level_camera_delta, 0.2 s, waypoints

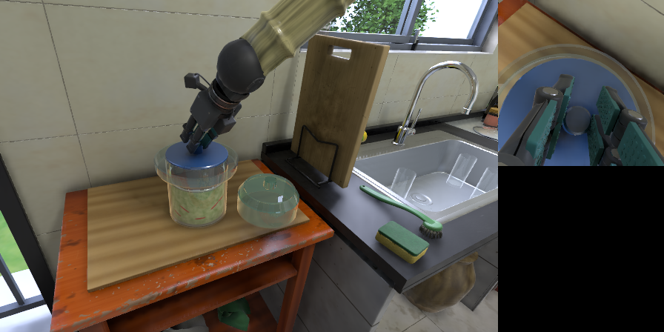R -105 268 581, -43 80 42, 69 -1 72, 25. Camera 463, 4 50 87, 100 -7 0

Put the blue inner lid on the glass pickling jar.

R500501500500500500520
